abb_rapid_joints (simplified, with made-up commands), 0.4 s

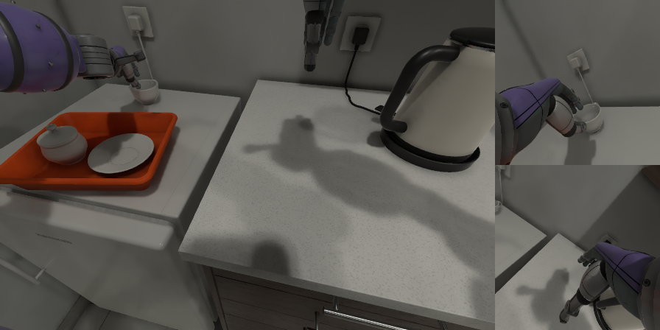R joints 139 17 -74 85 -111 97 -116, 582 5 206, 0 0 -100, 100 0 0, 96, tips 15 -12 123, 21 106 124, 4 106 125, -13 107 122. L joints -33 131 40 68 40 -31 106, 741 471 52, 50 8 -86, -69 -57 -45, 24, tips 15 -27 124, 24 -66 125, 6 -67 125, -10 -40 66. Torso joints 340. Camera 192 18 315, 71 16 -69, 22 -98 0
T_ROB_R: MoveAbsJ [139.0,16.9,-74.2,85.0,-110.5,97.3,-116.0], v10, fine, tool0;
T_ROB_R: g_MoveTo 96.0;
T_ROB_R: Set_thumb [14.9,-12.0,123.1];
T_ROB_R: Set_index [21.1,105.6,124.2];
T_ROB_R: Set_middle [3.9,106.3,125.3];
T_ROB_R: Set_ring [-12.6,106.7,121.6];
T_ROB_L: MoveAbsJ [-33.3,131.2,39.7,68.4,40.4,-31.1,105.7], v10, fine, tool0;
T_ROB_L: g_MoveTo 24.5;
T_ROB_L: Set_thumb [14.8,-27.4,124.1];
T_ROB_L: Set_index [24.0,-66.4,124.9];
T_ROB_L: Set_middle [6.0,-67.3,125.2];
T_ROB_L: Set_ring [-9.7,-40.3,66.0];
Set_torso [340.2];

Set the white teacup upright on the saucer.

T_ROB_L: MoveAbsJ [-40.0,135.4,42.5,59.4,37.6,-29.8,111.2], v100, fine, tool0;
T_ROB_L: g_MoveTo 26.0;
T_ROB_L: Set_thumb [14.7,-26.3,124.3];
T_ROB_L: Set_index [24.1,-66.9,124.9];
T_ROB_L: Set_middle [6.0,-67.9,125.4];
T_ROB_L: Set_ring [-9.7,-40.3,66.2];
